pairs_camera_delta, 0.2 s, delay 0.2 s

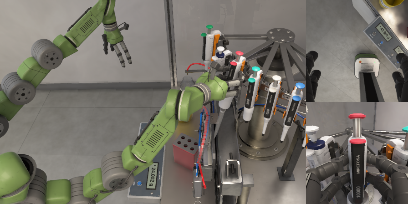R 250 -81 896, 72 -36 60, 69 48 -55, 20, tips 19 -17 146, 18 19 146, -18 18 146, -18 -17 146. L -167 -215 1340, 11 71 69, 63 49 -60, 126, tips 18 74 147, 18 -74 147, -18 -74 147, -18 74 147. Camera 1211, -11 -71 -69

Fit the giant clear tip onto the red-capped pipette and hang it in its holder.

R: position x=+0 y=+0 z=+0 rotation rx=-0.1 ry=-0.1 rz=+0.1 grip=+12 thumb thumb_x=+0 thumb_y=-8 thumb_z=+0 index index_x=+0 index_y=+7 index_z=+0 middle middle_x=+0 middle_y=+7 middle_z=+0 ring ring_x=+0 ring_y=-8 ring_z=+1 | L: position x=+0 y=+0 z=+0 rotation rx=-0.1 ry=+0.0 rz=+0.0
